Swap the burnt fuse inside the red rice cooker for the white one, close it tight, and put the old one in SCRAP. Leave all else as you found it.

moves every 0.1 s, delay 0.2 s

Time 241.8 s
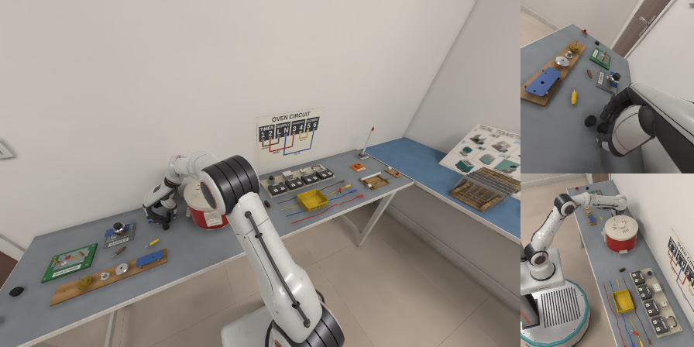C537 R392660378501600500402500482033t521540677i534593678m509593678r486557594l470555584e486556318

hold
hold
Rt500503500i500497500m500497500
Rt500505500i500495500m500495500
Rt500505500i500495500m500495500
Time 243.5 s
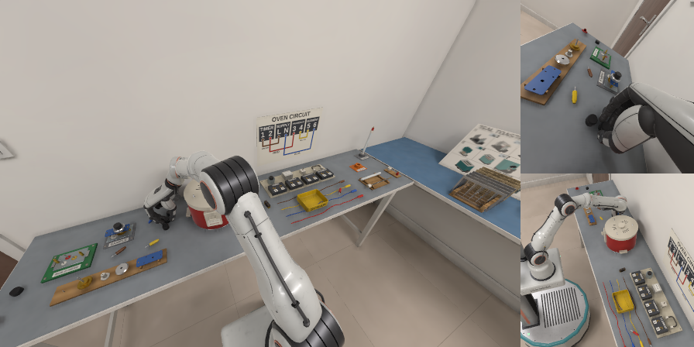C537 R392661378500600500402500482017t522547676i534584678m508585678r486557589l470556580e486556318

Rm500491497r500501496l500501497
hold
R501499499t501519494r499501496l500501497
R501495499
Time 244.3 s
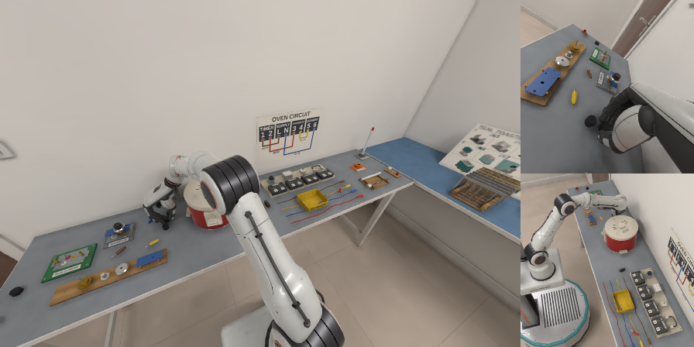C537 R392657378500600500402500481017t521547676i534584678m508585678r486559580l469559573e487555317

R505464499504493502500m500490496r499502499
R508457500505491502500
R513455501505489501500
R521451502505487501500
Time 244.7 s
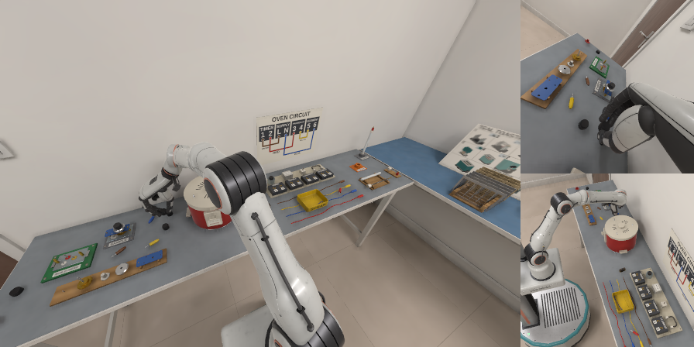C537 R394642378496600507404498471017t521547676i534584678m509585678r485561579l469560572e491550313

R529451503505486500500
R537455505505487499500
R543461506503487498500
R548469508501488496500
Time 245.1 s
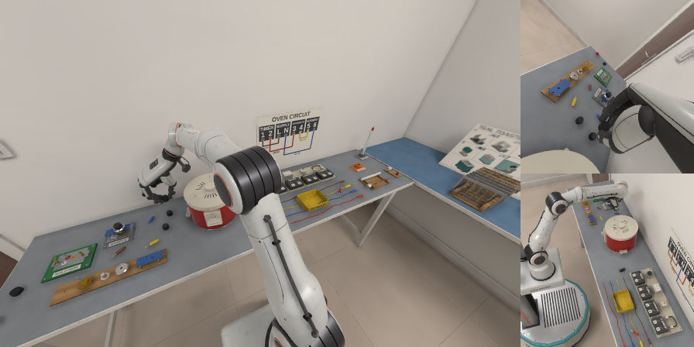C537 R403624380493599514411500455017t521547676i534584678m509585678r485561579l469560572e496546310

R552476510499490495500
R556483510497492495500
R557489510496494496500
R559494510494496496500
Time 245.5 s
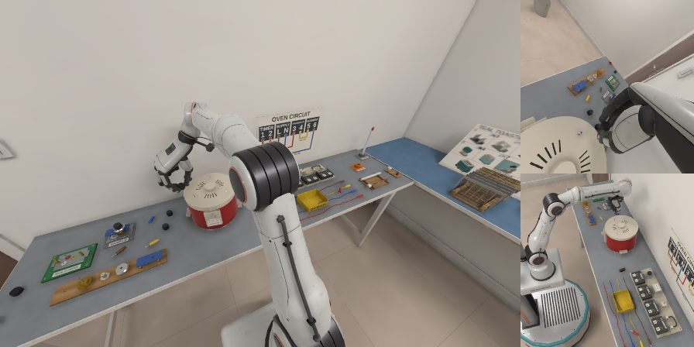C537 R423612384494599516419504441017t521547676i534584678m509585678r485561579l469560572e503543309

R557499510493498496500
R551504510493499496500
R542506508493501497500
R533507506494502497500
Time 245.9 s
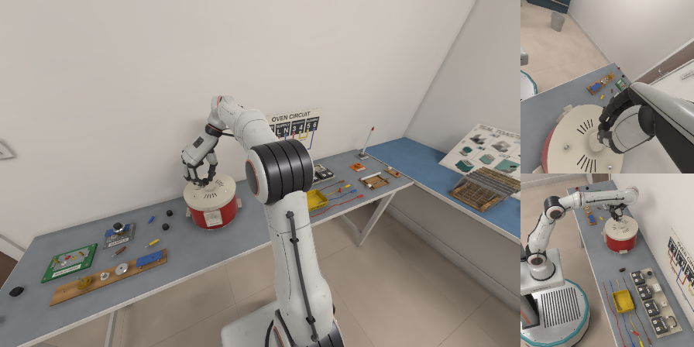C537 R449610388497600507423502436017t521547676i534584678m509585678r485561579l469560572e511543313

R525508504495502497500
R515508502
R508507501498501499500
hold
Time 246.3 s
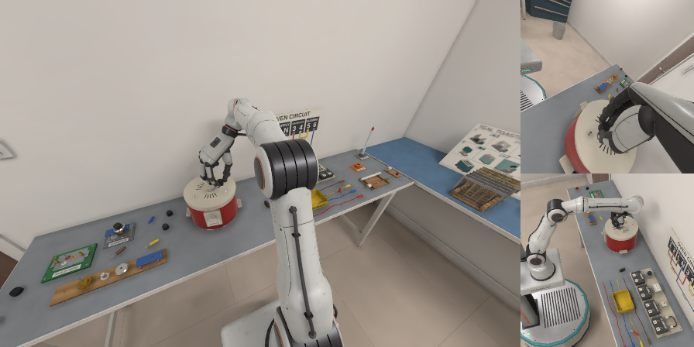C537 R460613390499600501422500438017t521547676i534584678m509585678r485561579l469560572e513544315

R501501500500500499500
R501499499
R501499499
R501499499
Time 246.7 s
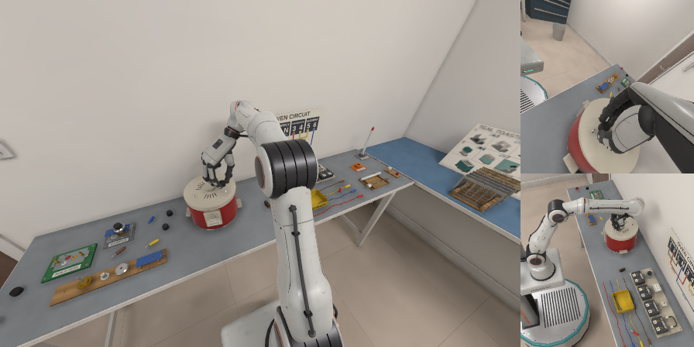C537 R461615390500600500421500438017t521547676i534584678m509585678r485561579l469560572e513545316

R503501498
R505503497
R507505496
R508506496
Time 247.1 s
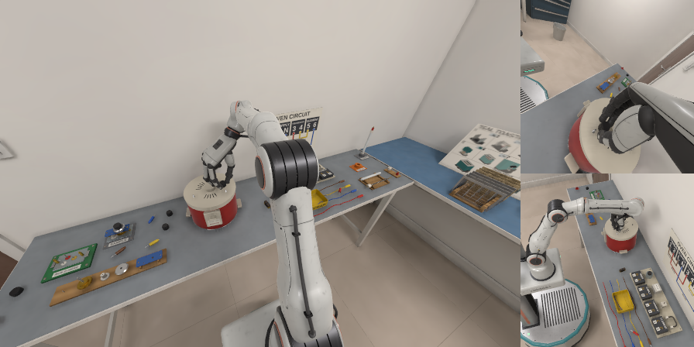C537 R462615390500600500421500438017t521547676i534584678m509585678r485561579l469560572e513544316

R506505497
R503505498
hold
hold
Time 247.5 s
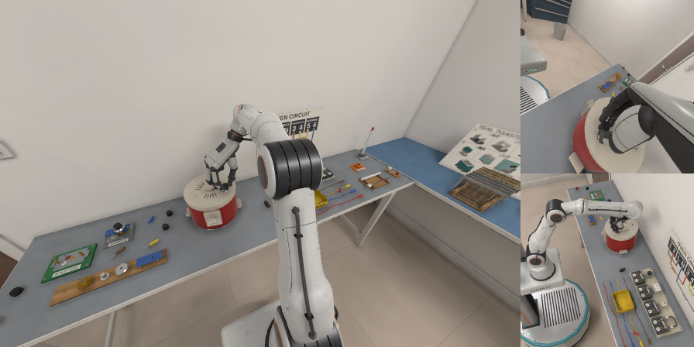C537 R464618389500600500421500438017t521547676i534584678m509585678r485561579l469560572e514543315

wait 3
R501500500
R501502500
R501503499
R500504499
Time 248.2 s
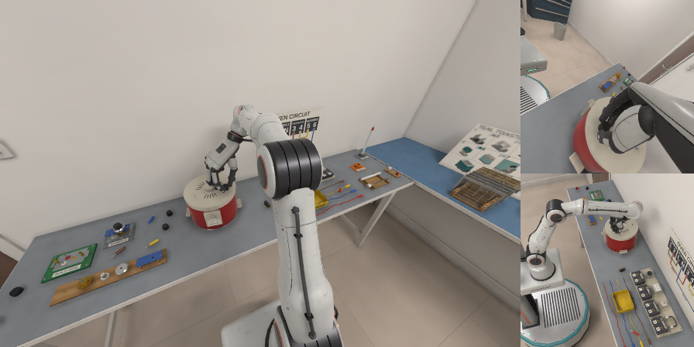C537 R464619389500600500421500438017t521547676i534584678m509585678r485561579l469560572e514544315

R500503499
R501504499
R501499499
hold
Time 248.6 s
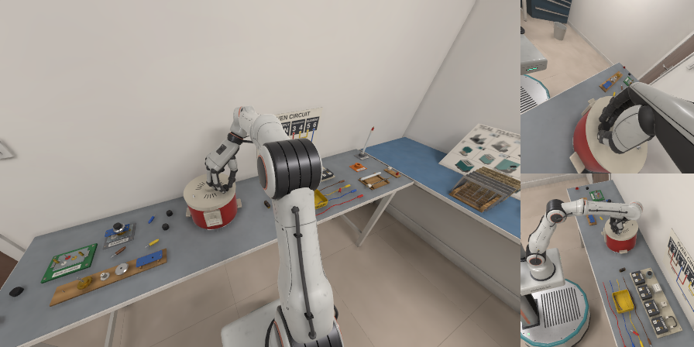C537 R464620389500600500421500438017t521547676i534584678m509585678r485561579l469560572e514544315

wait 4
R500501499
R500503499
R501505499
R501499499
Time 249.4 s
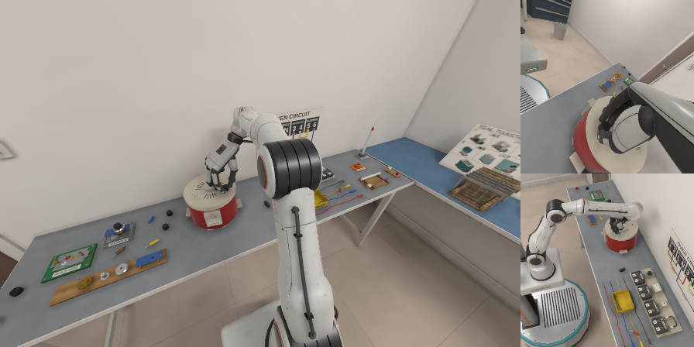C537 R464620389500600500421500438017t521547676i534584678m509585678r485561579l469560572e514544315

hold
hold
hold
hold
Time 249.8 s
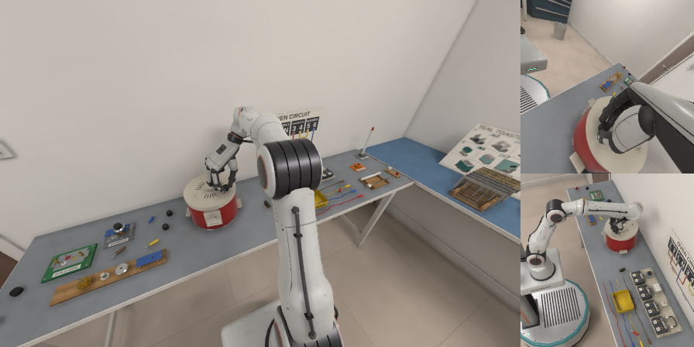C537 R464620389500600500421500438017t521547676i534584678m509585678r485561579l469560572e514544315

hold
R500500500
R499501500
hold
R500500498
hold
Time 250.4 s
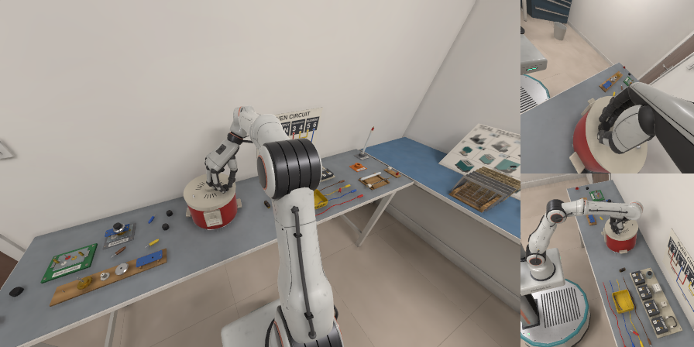C537 R464620389500600500421500438017t521547676i534584678m509585678r485561579l469560572e514544315

R501499497
R502499498
R503499499
R503499500
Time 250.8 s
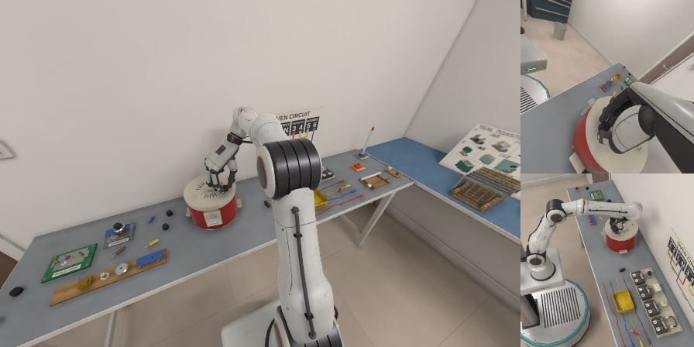C537 R464620388500600500421500438017t521547676i534584678m509585678r485561579l469560572e514543315

R503499500
R502499501
R502499502
R501499502
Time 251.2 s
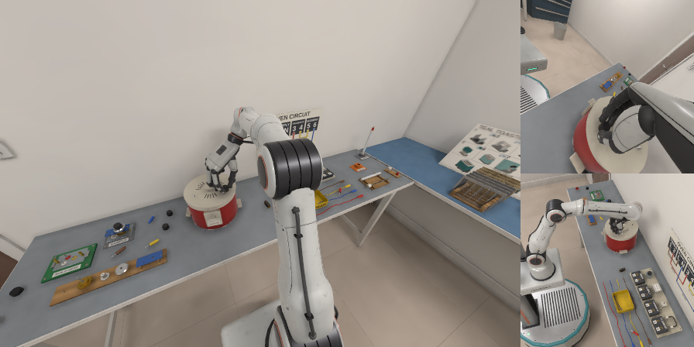C537 R464620388500600500421500438017t521547676i534584678m509585678r485561579l469560572e515543315

R500499502
R499499501t501518495i499491497m500489495
R499499500
R499499499
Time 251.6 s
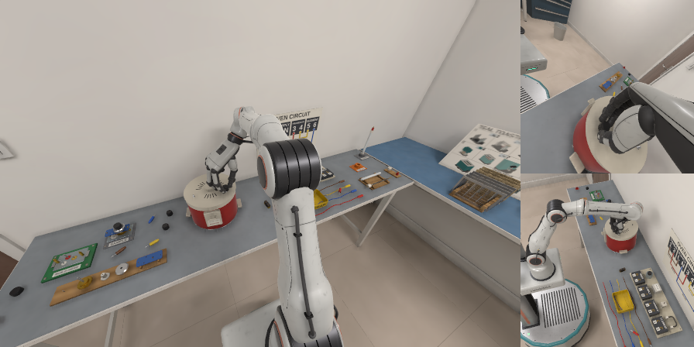C537 R464620389500600500421500438017t521547676i534585678m509585679r485561579l469560572e514544316

hold
R500499498
R501499498
R502499499
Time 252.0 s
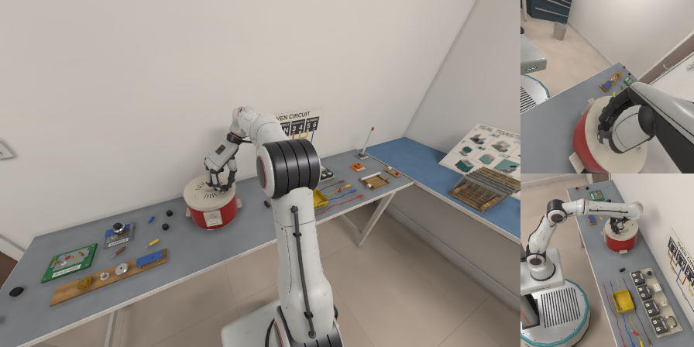C537 R463620389500600500421500438017t521547677i535584678m509585678r485561579l469560572e514544315

R503499499
hold
hold
hold
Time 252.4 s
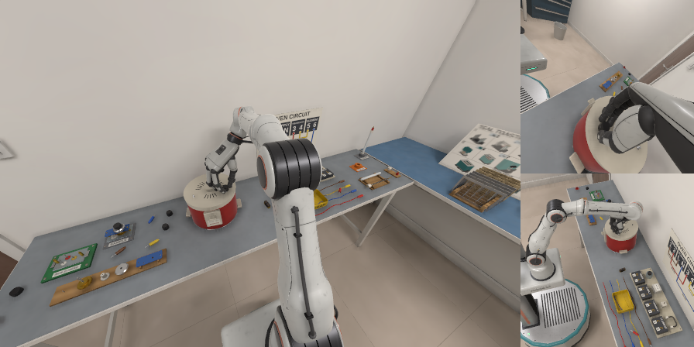C537 R464620389500600500421500438017t521547677i535584678m509585678r485561579l469560572e514544315

hold
R500500499
R500501499t502518494m499489495
R500503499
R501503499
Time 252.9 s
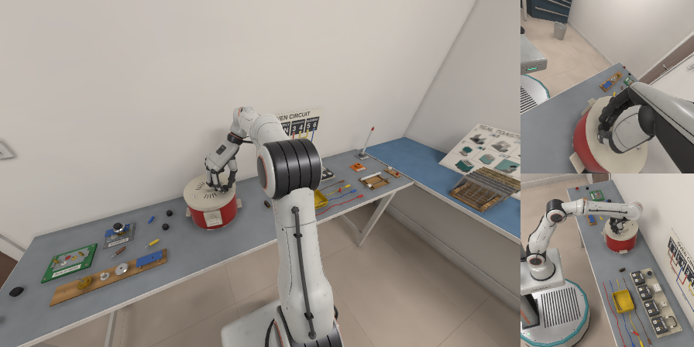C537 R464620389500600500421500438017t521547677i535584678m509585678r485561579l469560572e514544315

R501503499
R501503499
R500504499
hold
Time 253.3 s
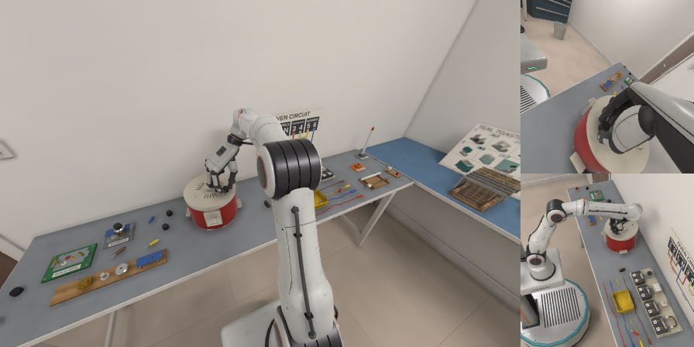C537 R464622389500600500421500438017t521547676i535584678m509585678r485561579l469560572e514544315

R501499499
hold
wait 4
R501499499500508500500
R501499499500518500500
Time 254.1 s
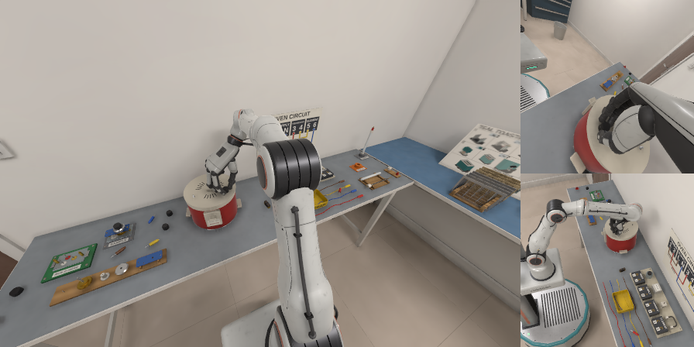C537 R464622389500600500421500438017t521546676i535583678m509585678r485561579l469560572e514544315

R501499498500528500500t503518495i498493498m499491496
R501499498501535500500
R501499498501539500500
R500499498501540500500t502517495
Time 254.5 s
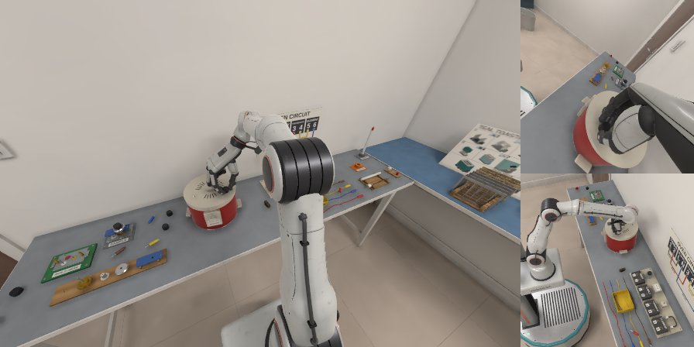C537 R464622388501600499404500471017t521546676i534584678m508585678r485561579l469560572e518538306

R500500498502539500500
R500500497502539500500
R500499497502537500500
R500500498502533500500
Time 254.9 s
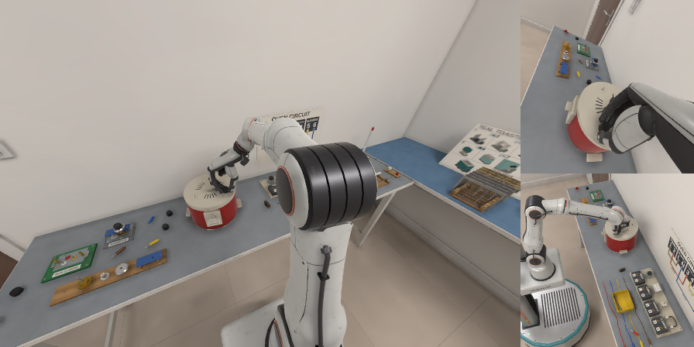C537 R463622389501600499404501529017t521547676i534584678m508585678r485561579l469560572e522533288

R500500498502530499500
R500500498501528499500
R500500498501526499500
R500500498501523500500
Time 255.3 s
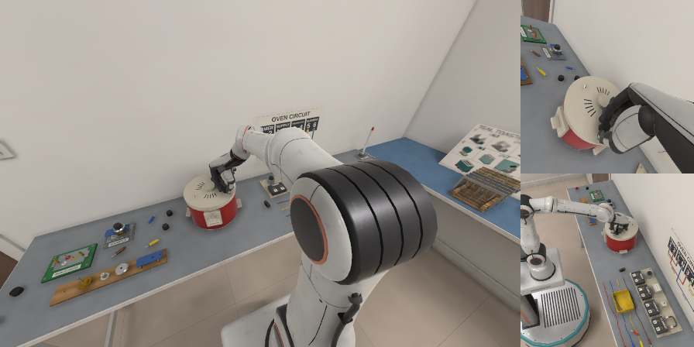C537 R463622388500600499428501569017t521547676i534584678m508585678r485561579l469560572e524531276

R499500498501522499500
R499500498501521499500
R500500498501522499500
R500500499500522499500
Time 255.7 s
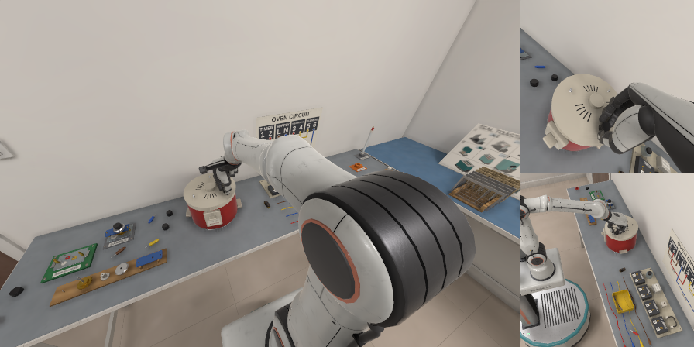C537 R463622388500600500454500589017t520547676i534584678m508585678r485561579l469560572e526531272

R499500499500523499500
R499500499500525499500
R499500499500529499500
R499499500501534499500t503515496
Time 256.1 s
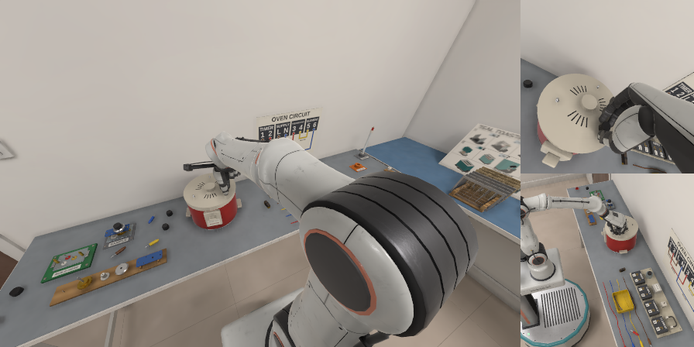C537 R463622388499600500482500598017t520547676i534584678m508585678r485561579l469560572e526531272

R499499500501537498500
R499499500500538498500
R499499500500539499500
R499499501500539499500
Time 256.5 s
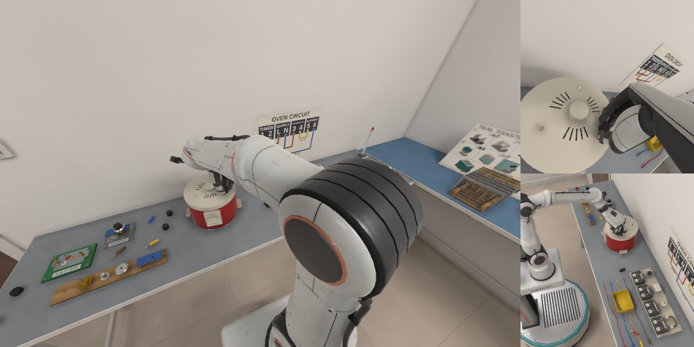C537 R463622389499600500539500592017t521547676i534584678m508585678r485561579l469560572e519532280

R499499501499539499500
R499499501499539499500
R499499500500534499500
R499499500500526499500m501491497
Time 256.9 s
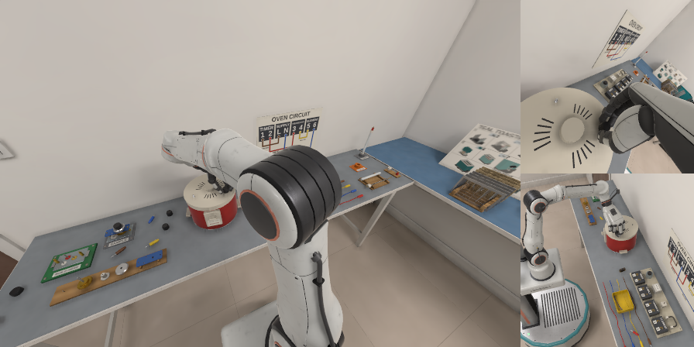C537 R463622389499600500580500560017t521547676i534584678m508585678r485561579l469560572e510534289

R500499500499516500500t501507498i499496499m500496498
Rt500499500i500499500m500499500
R500499500499500500500t500499500i500501500m499500500
R500499500500498500500t501498500i500502500m500501500
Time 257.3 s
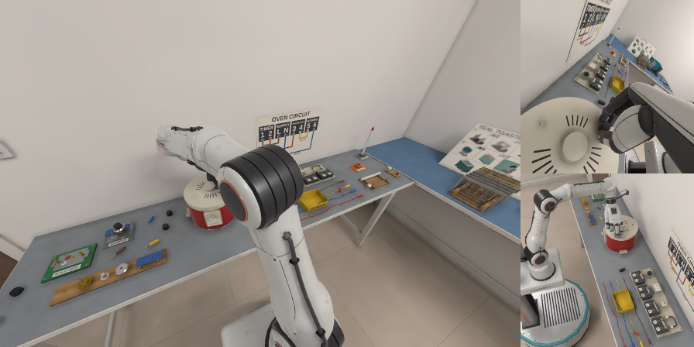C537 R463622389500600500595500531018t520546676i534585679m508587678r485561579l469560572e501539299

R500499499500493500500t501498500i500502499m500502499
R501499498500486500500t500497500i500503500m500503499
R502499498500477500500t500495500i499508499m500506499r500499502l500499502
R502499498500468500500m501506500r500497509l501497507
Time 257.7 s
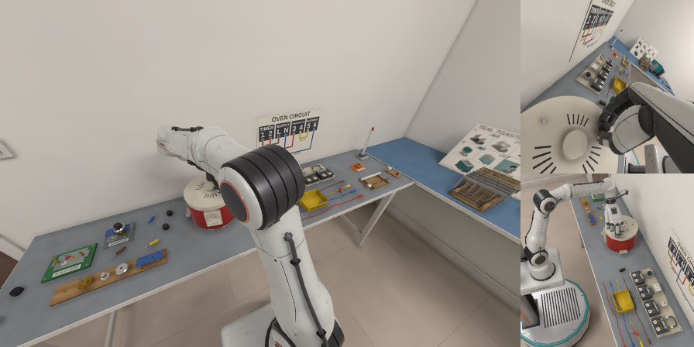C537 R463622389500600500592500538023t521544676i534587678m508589678r485561579l469560572e502539298

R502498498500462501500i500504500m501503500r500498506l501498505
R502498498500461501500r501496506l501498507
R502498499500461501500r501497505l501499506
R502499499500462501500m500499500
